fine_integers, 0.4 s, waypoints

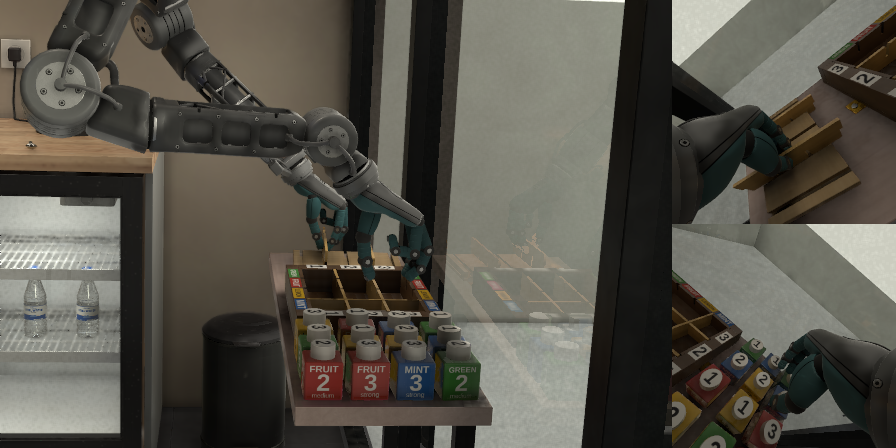R 357 -303 166, 0 0 -100, 99 17 0, 42, tips 15 18 124, 24 75 125, 6 76 125, -10 40 66. L 323 310 53, 0 0 -100, -100 6 0, 1, tips 15 -39 124, 24 -54 126, 6 -54 126, -10 -40 62. Base. Camera 116 -1829 582, 10 97 -22, 99 -10 4
35735,-30275,16614,-20243,-23996,-12,4234,1485,1802,12438,2381,7514,12545,644,7558,12524,-995,4013,6609,32302,31021,5328,21478,-22914,-89,57,1480,-3864,12449,2407,-5421,12557,642,-5421,12552,-1002,-4042,6173,0,0,0

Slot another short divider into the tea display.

35728,-30319,16585,-20244,-23997,-12,4243,1505,1788,12452,2374,7563,12540,601,7544,12547,-1008,4007,6562,32592,28087,10059,19803,-24411,48,0,1573,-4821,12154,2306,-4997,12417,566,-4998,12355,-1000,-4142,5716,1,50,0
